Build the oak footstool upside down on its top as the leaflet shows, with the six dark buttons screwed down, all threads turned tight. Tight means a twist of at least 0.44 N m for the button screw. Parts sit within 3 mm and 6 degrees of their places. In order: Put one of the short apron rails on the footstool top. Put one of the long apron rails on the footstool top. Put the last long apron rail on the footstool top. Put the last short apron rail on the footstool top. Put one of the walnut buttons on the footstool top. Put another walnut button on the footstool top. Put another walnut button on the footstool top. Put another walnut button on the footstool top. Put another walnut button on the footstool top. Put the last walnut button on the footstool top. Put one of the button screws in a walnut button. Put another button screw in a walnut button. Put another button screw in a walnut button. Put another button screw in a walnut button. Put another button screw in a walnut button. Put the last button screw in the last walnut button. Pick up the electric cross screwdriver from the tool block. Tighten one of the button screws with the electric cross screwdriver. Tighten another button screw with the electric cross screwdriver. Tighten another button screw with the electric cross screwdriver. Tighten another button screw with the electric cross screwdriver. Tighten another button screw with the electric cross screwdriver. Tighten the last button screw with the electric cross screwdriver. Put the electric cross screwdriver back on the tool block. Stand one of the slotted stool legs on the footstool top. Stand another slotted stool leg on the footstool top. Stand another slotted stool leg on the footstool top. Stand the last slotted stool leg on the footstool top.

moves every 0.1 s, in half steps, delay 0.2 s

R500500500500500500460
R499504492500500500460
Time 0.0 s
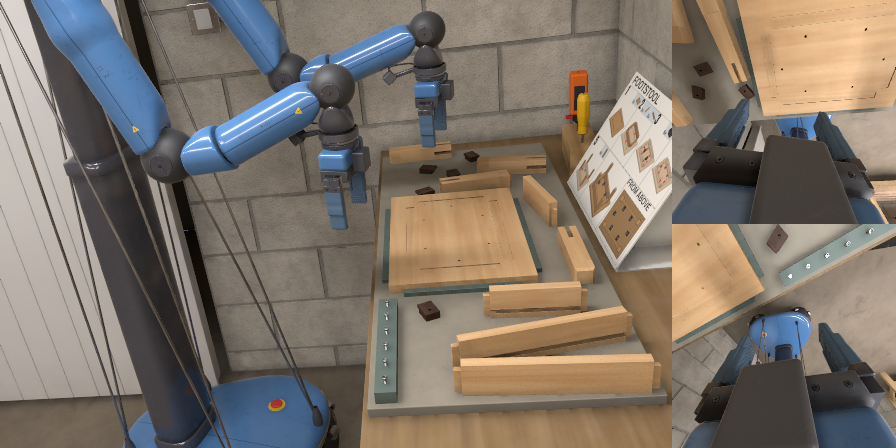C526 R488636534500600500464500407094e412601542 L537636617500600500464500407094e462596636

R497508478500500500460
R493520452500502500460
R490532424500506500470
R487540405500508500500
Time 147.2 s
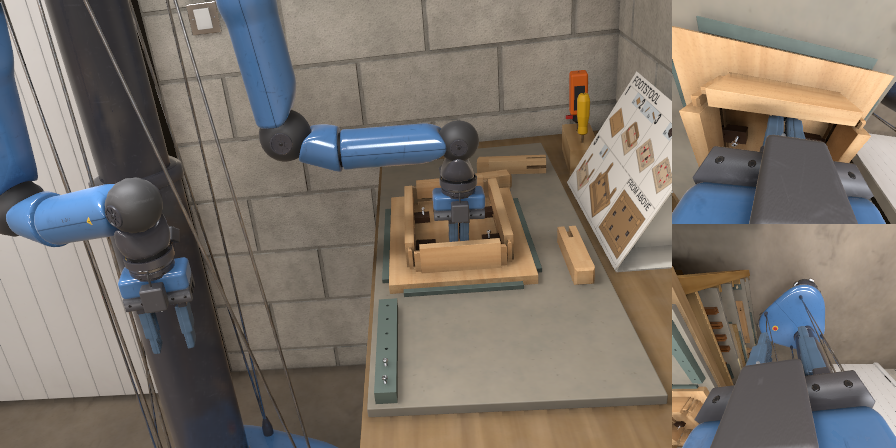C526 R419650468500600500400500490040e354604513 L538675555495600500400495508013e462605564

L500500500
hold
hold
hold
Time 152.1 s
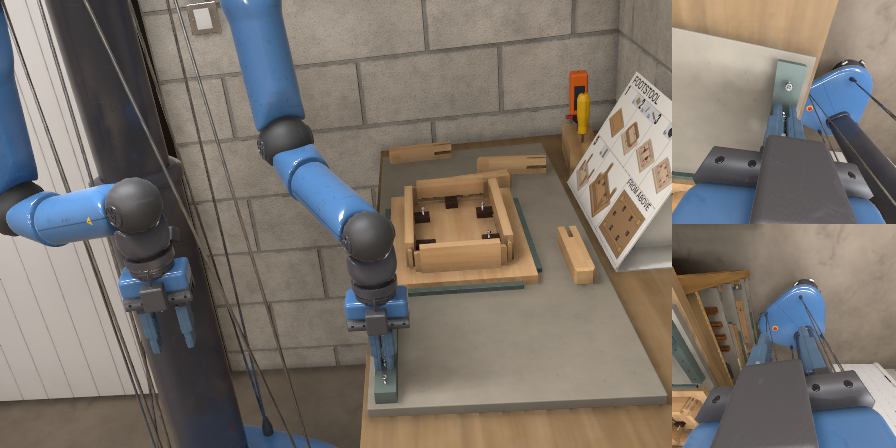C526 R419650468500600500400500490040e354604513 L496678479500600499400500509008e463604551

L503464502
L506434512
L511412528
L518416559
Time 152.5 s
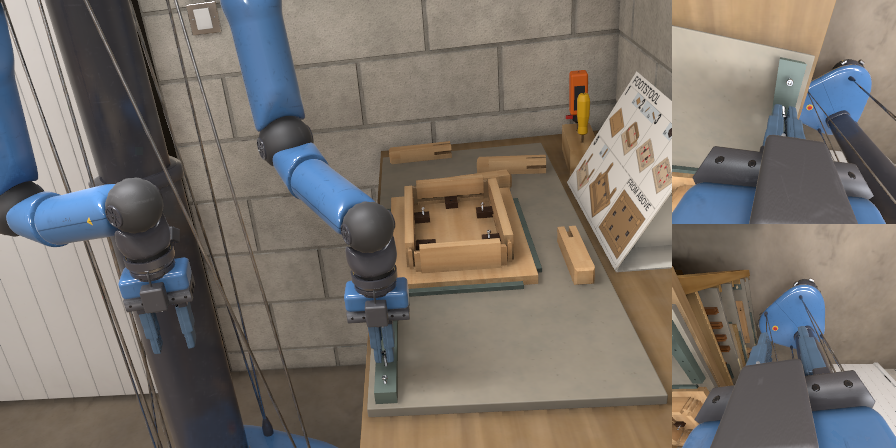C526 R419650468500600500400500490040e354604513 L497670480500600499400500509008e463605553

L529434587502500501500
L536458605
L538478612502500501500
L540490616502500501500
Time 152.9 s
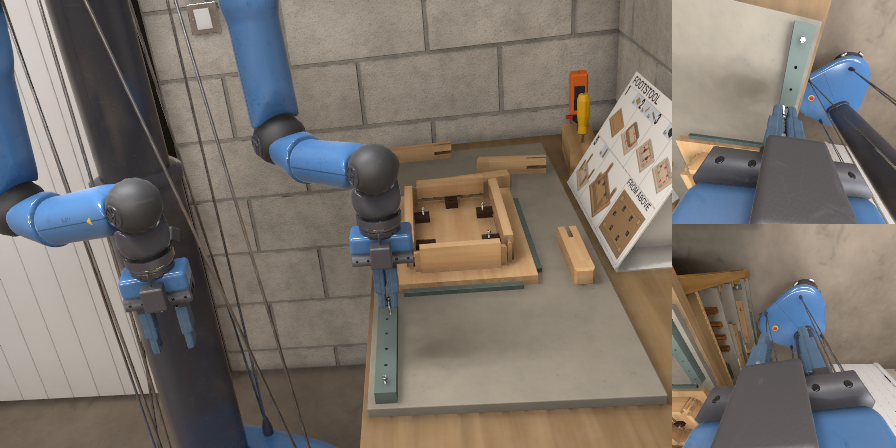C526 R419650468500600500400500490040e354604513 L503655497500600499400500509008e458606564

L540496616502500501500
L540500616
L539502617502500501500
L539502617
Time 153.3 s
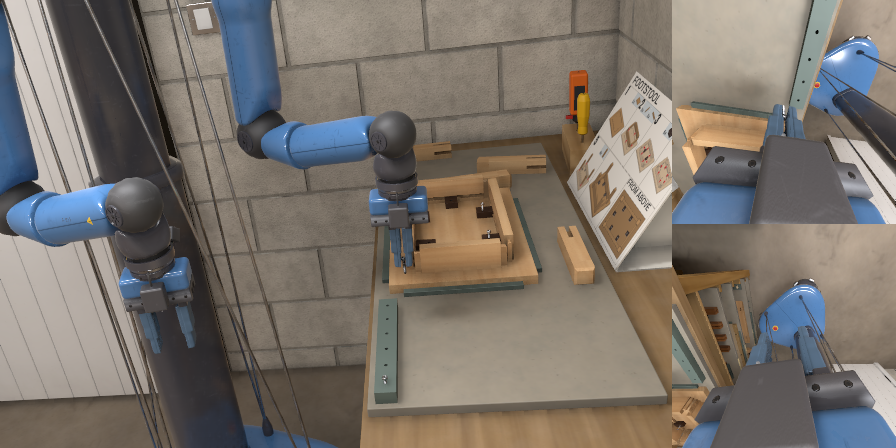C526 R419650468500600500400500490040e354604513 L511654523498600498400498509008e449605571

L540502616504500501500
L540500616
L542500617502500501500
L542502617502500501500
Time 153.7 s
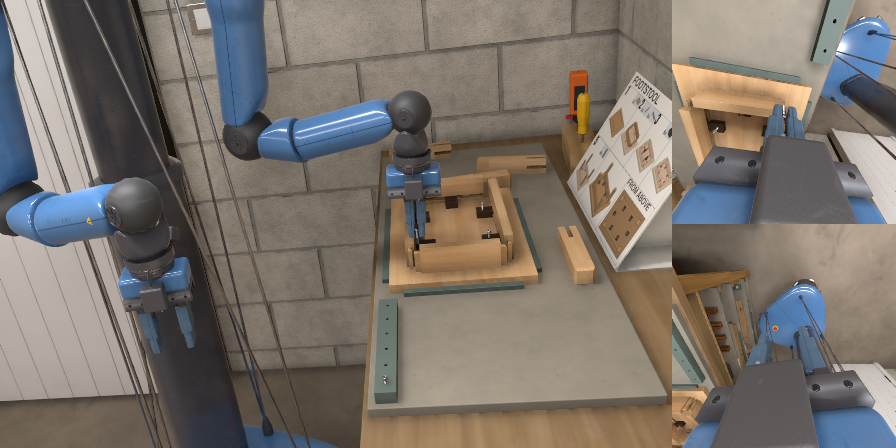C526 R419650468500600500400500490040e354604513 L520654548497600499400497509008e445605567

L539502617
L539500617503500502500
L542500617
L542502617
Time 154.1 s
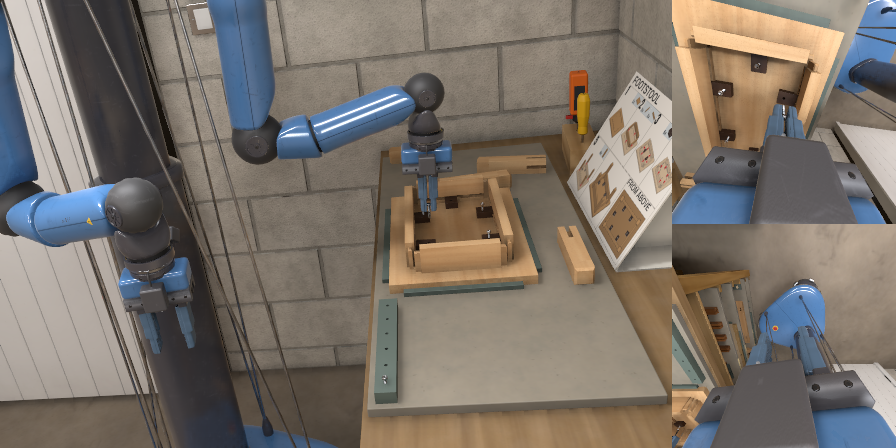C526 R419650468500600500400500490040e354604513 L528654573495600499401496509008e453605564

L541504619
L539508617502500501500
L540518613
L535536602
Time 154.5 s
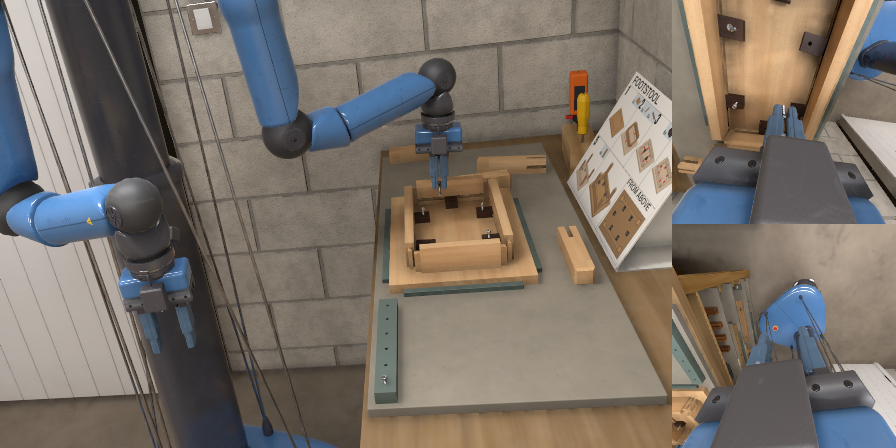C526 R419650468500600500400500490040e354604513 L537655599495600499401495509008e467605569

L530550586
L517550553
L506540522
L501522506
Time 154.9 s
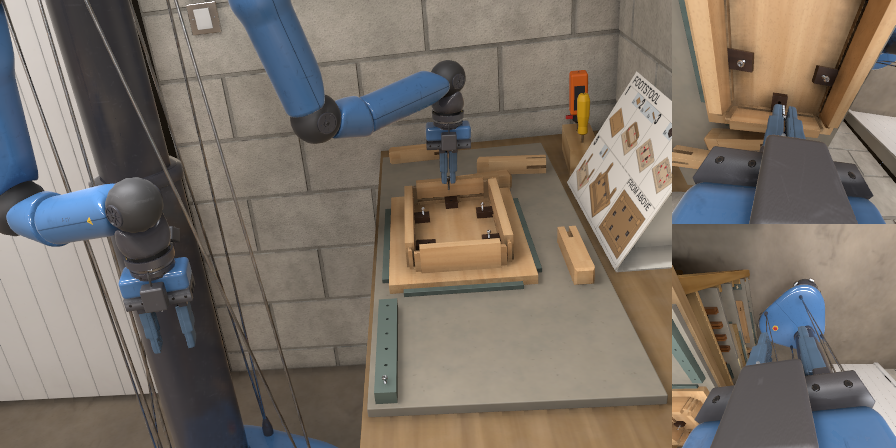C526 R419649468500600500400500490040e354604513 L543665617494600499401494509008e478602577

hold
hold
hold
hold
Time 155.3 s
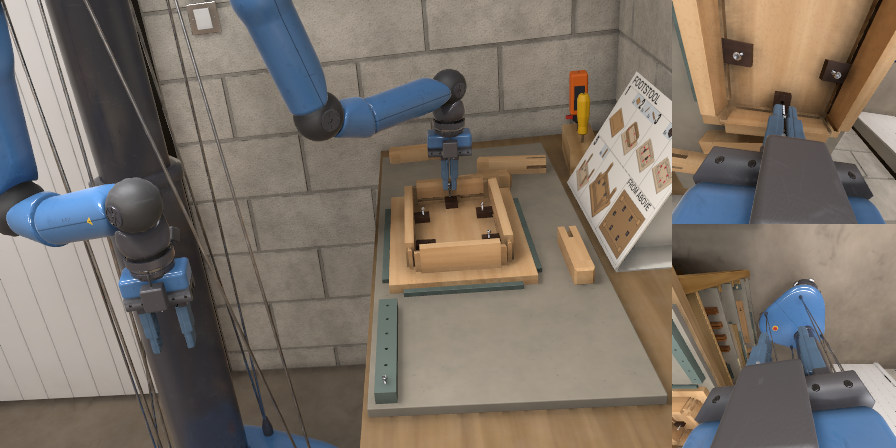C526 R419650468500600500400500490040e354604513 L543667617495600500401495509008e478602577

L501506498
L502512497501502498500
L502512497
L501510498
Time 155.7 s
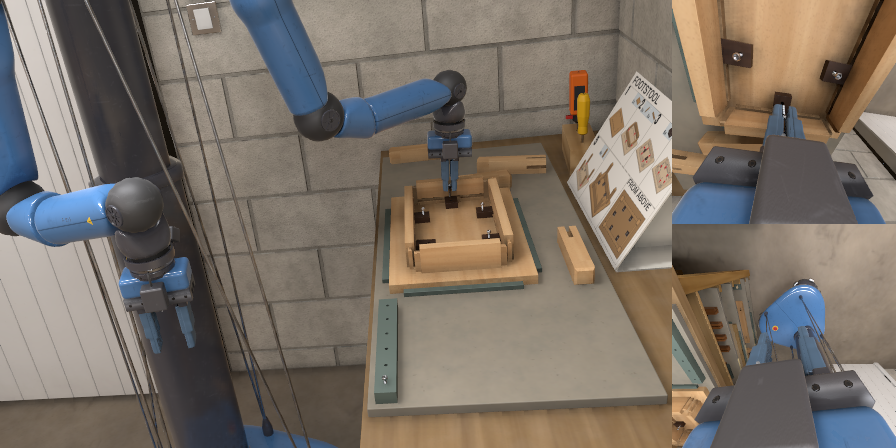C526 R419650468500600500400500490040e354604513 L544669617495600500401495510008e478602577

L500510500
L500512500
hold
hold
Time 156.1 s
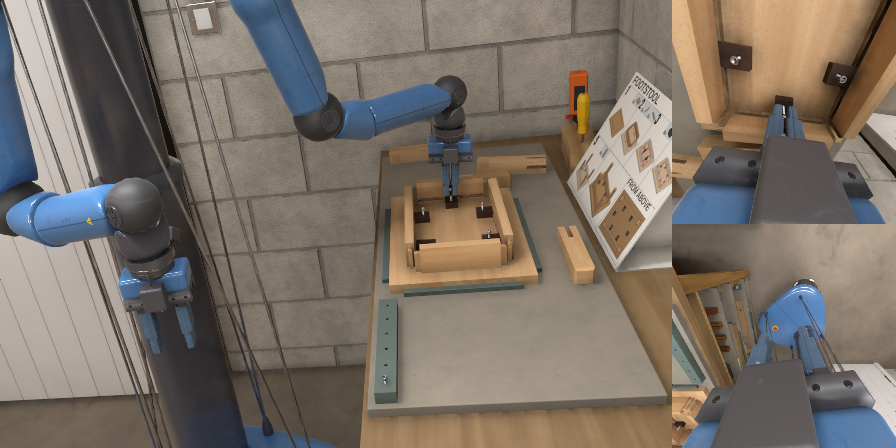C526 R419650468500600500400500490040e354604513 L544672617495600500401495510008e478602577

L500500500
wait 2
L499504502
L498508503
L499508502
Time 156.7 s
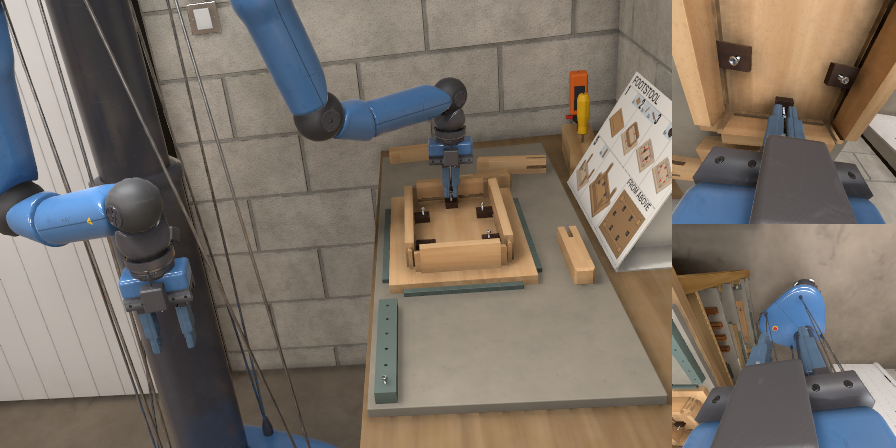C526 R419650468500600500400500490040e354604513 L544672617495600500401495510008e478602577

L500508500
L500508500
L500508500
hold
